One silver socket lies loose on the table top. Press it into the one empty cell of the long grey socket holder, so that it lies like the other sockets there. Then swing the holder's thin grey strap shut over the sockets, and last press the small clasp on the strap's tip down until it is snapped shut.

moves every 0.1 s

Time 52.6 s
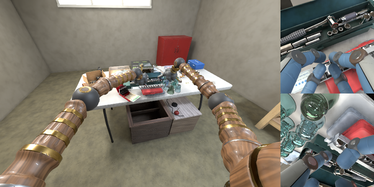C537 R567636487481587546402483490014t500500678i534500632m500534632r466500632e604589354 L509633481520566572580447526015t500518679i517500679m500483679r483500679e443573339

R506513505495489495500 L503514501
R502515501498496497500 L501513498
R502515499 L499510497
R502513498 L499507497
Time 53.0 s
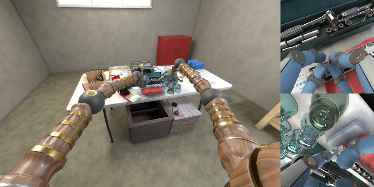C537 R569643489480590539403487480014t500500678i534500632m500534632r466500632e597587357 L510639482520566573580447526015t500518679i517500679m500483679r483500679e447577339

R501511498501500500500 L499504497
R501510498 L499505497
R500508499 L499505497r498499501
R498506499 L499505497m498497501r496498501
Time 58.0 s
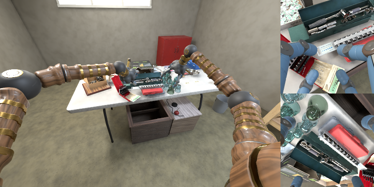C537 R572611464480590540403487480182t500401683i602500680m500602680r398500680e623582344 L484609453520566573580447526060t500540679i540500679m500460679r460500679e396548329

hold
hold
hold
hold
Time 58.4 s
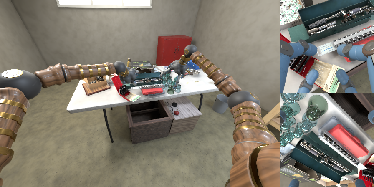C537 R572611464480590540403487480195t500390679i609500679m500610679r390500679e623582344 L484609453520566573580447526060t500540679i540500679m500460679r460500679e396548329

hold
hold
hold
hold
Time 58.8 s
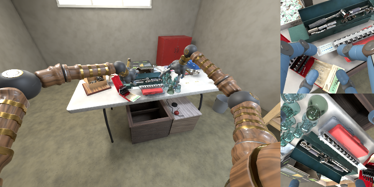C537 R572611464480590540403487480195t500390679i609500679m500610679r390500679e623582344 L484609453520566573580447526060t500540679i540500679m500460679r460500679e396548329

hold
hold
hold
hold
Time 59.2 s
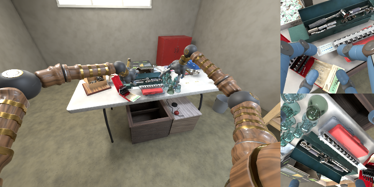C537 R572611464480590540403487480195t500390679i609500679m500610679r390500679e623582344 L484609453520566573580447526060t500540679i540500679m500460679r460500679e396548329

done
